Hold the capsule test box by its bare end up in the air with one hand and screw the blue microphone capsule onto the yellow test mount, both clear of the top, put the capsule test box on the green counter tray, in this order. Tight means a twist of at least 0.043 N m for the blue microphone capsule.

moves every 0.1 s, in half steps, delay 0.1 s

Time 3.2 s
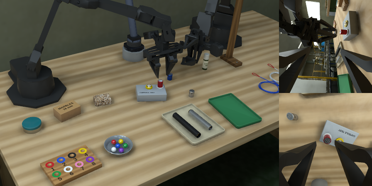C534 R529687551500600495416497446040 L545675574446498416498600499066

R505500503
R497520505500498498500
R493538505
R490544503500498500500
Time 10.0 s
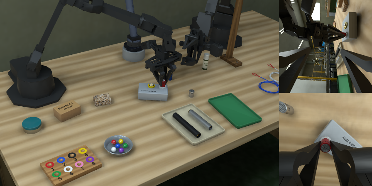C534 R530694551499600495427496432019 L545675575446498416498600499066

R512418500
R512430500
R512440498
hold
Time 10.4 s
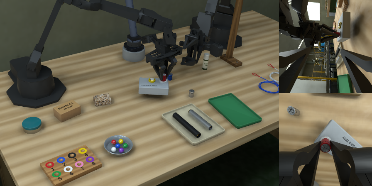C534 R530689551499600495427496432019 L545675575446498416498600499066

hold
hold
R514436496500512488500
R517422491500524488500
R519428489501536490500
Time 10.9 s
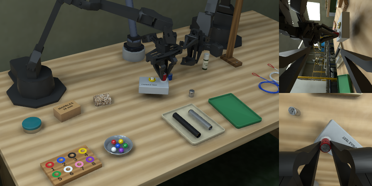C534 R530688550499600495425496434019 L545675575446498416498600499066

R520444487501542492500
R518454487501546492500
R519462489501548492500
R519468491501548494500
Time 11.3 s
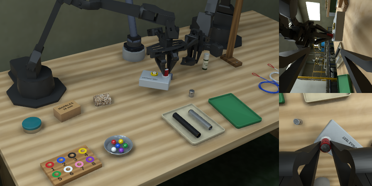C534 R532682549500600495411497454019 L545675575446498416498600499066

R519468491501548494500
R519466491501548494500
R519464491501548492500
R517464489503548492500
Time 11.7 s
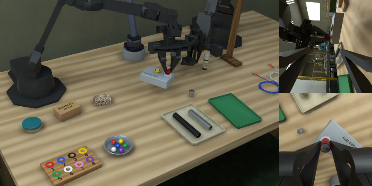C534 R534680547499600495402498481019 L545675575446498416498600499066

R517464489503550492500
R517464489501550494500
R517466489501550494500
R517466489501548494500
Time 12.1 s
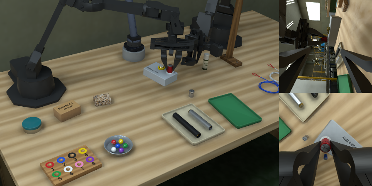C534 R536677546500600496400500510019 L545675575446498416498600499066

R516466487501548494500
R516464486501548492500
R514464486501548492500
R514464488501548492500
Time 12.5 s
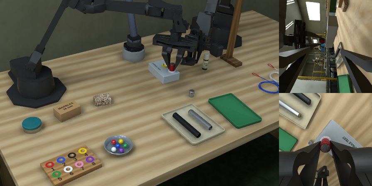C534 R537674544500600496407501537019 L545675575446498416498600499066

R515464490501548494500
R515464490501548494500
R515464490501548494500
R515464490501544492500
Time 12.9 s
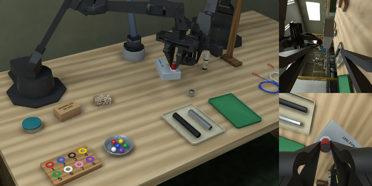C534 R539672543500600496421502562019 L545675575446498416498600499066

R513468492501538494500
R511472494501526494500
R508476497
hold
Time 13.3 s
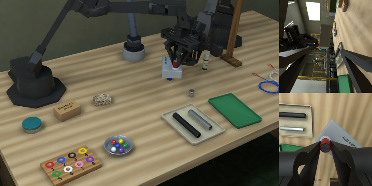C534 R540670542500600496435503576019 L545675575446498416498600499066

hold
L489474479496496499486
L478466461498494498500
L468470446497494496500
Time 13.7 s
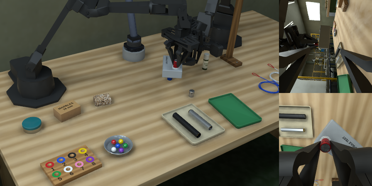C534 R540669542500600496436503577019 L545675573447499415499600499057

L465480442500496498500
L468488444
L470492450
L476488457
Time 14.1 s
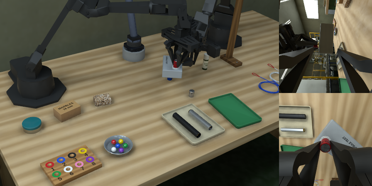C534 R540669542500600496436503577019 L540674565449501414501600501052

L481486466496500501500
L489482477
L494480487494500501500
L497480492
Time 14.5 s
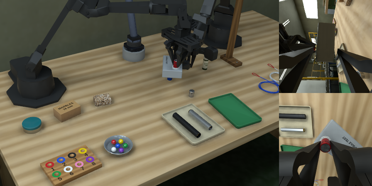C534 R540669542500600496436503577019 L538675561449502414502600501052

hold
hold
L499480494494500503460
L499480494494500503460
L499480494494500503460
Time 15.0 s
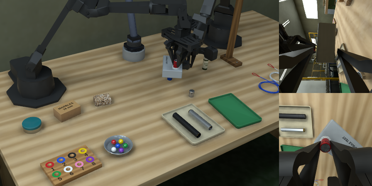C534 R540669542500600496436503577019 L538674561448501414502600501043

L499482494494498503461
hold
hold
hold
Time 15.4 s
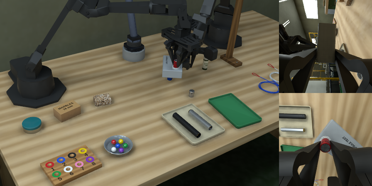C534 R540669542500600496436503577019 L538674561449501414502600500032

hold
R504480497501502494517
hold
hold
hold
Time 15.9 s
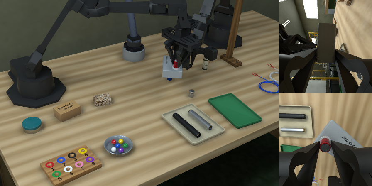C534 R540669542500600496436503577032 L538675561449501414502600500031

R504480499
hold
R504466499
R502440500499500496500
R502416512499494496500
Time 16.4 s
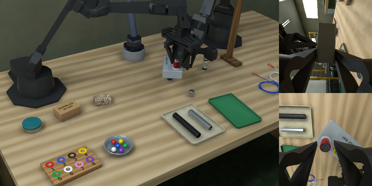C534 R541668541500600496436503577036 L538675561449501414502600500031

R499408533499484496500
R498418553499470494500
R494436572499460492500
R495456578499454490500 L515470492494494503500
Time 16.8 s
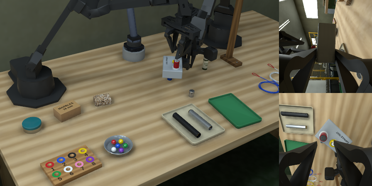C534 R540657546501600496429503570036 L538675561449501414502600500031

R497462579499452490500 L543454488491482505500
R497460577498450488500 L576438479489468506500
R497458579498450488500 L605422470487458508500
R502462581500452486500 L618416464487452508500
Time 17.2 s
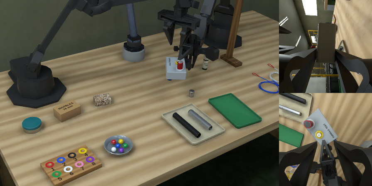C534 R540657558502600496412504548036 L544674559457501410503600500031

R506470584500452488500 L622424466489450508500
R508476582500452488500 L617428469489450508500
R507482578501450490500 L607424472487452508500
R502500566499450492500 L596422476485458508500
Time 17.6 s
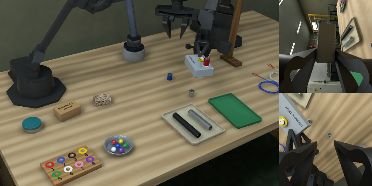C534 R540656571506600497403507522036 L562667554483499401502600499031

R497510549499452494500 L584424480485464508500
R492526529499452496500 L570428482485470508500
R494536513500454498500 L555434486487476506500
R496546503500454498500 L537440489487482506500
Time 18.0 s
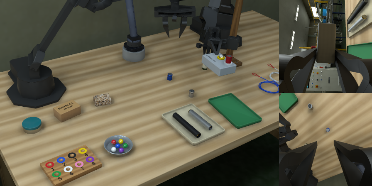C534 R540663579505600497400505493036 L575664551502497400501600497031

R500558498498454500500 L521444491
R502566498498454502500 L509448495
R504566497498452502500 L503450495488498504500
R504574497498452502500
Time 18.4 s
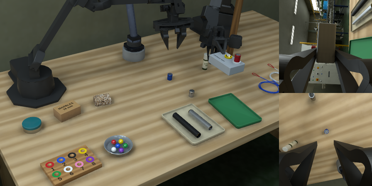C534 R540675579503600497406502466036 L579662551508497400500600497031

R501578496497452505500
R499574496496456503500
R502568498496460503500
R502556502498464502500
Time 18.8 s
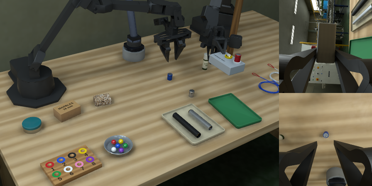C534 R539688579501600496419498442036 L579662550508497400500600497031

R505544503500470502500
R503530504500480500500
hold
hold
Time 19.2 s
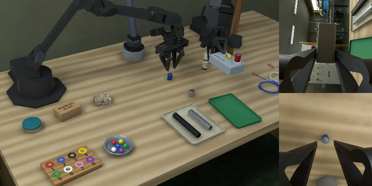C534 R540697579499600495429496430036 L579662550508497400500600497031

hold
R505494503500498498500
hold
hold
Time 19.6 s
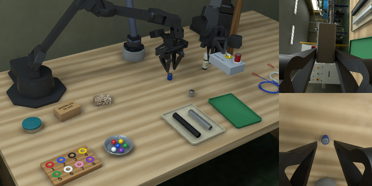C534 R540697579499600495430496429036 L579662550508497400500600497031

R503504504
R503518504
R501530504501496496500
R501534504
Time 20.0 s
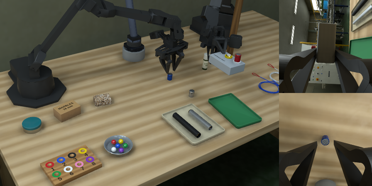C534 R539700579499600495430496429036 L579662550508497400500600497031

R501526504
R501518504
R503502506
R507490505501500496500 L502454498
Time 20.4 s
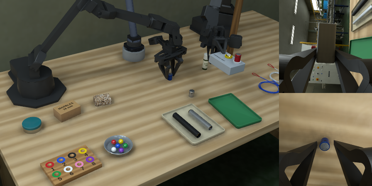C534 R539705579500600495431497428036 L579662550508497400500600497031

R507484505
hold
hold
R509484505501500496464
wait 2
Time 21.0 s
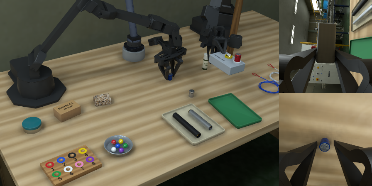C534 R539705579500600495431496428030 L579662550508497400500600497031

hold
hold
hold
R509462505501500494500
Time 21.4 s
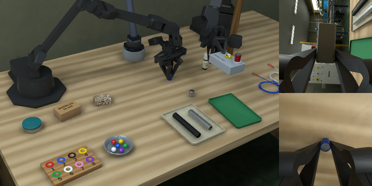C534 R539705579500600495431497428019 L579662550508497400500600497031

R511424504503500492500
R513380504503498490500
R512340500503496490500
R508314499502494488500
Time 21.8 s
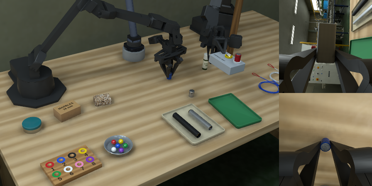C534 R539700579499600495431495428019 L579662550508497400500600497031

R502310498503492490500
R500318498503490492500
R500332500501490494500
R497348482501486496500 L488470500492506501500
